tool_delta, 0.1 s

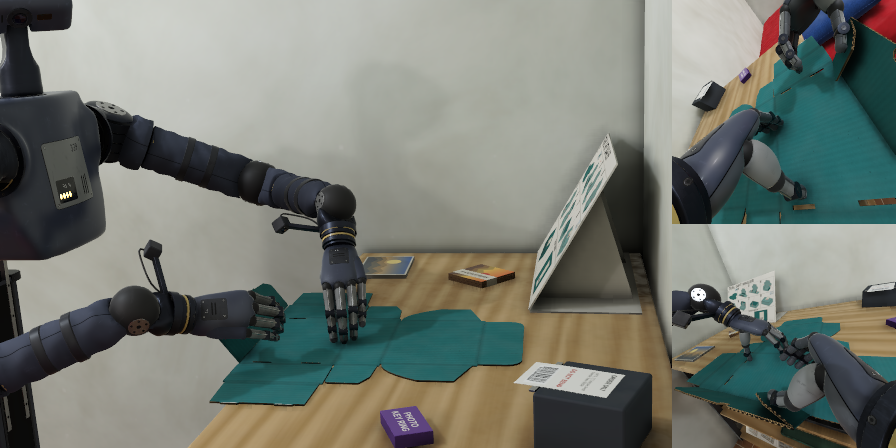R -159 447 1393, 33 54 78, 94 -24 -23, 50, tips 16 15 125, 21 80 125, 4 80 125, -12 80 122, -27 82 109. L -31 495 1478, 1 100 -3, -1 3 100, 96, tips 15 11 122, 21 -105 124, 4 -106 126, -13 -107 122, -28 -104 102. Base. Camera 510, -1 21 98, 100 6 0

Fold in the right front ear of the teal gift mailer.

R483513473497500507504t499496499i500501500m500501500r500501500l500500500 L502503520498502499500t504496501i500500500m498496500 B500500500
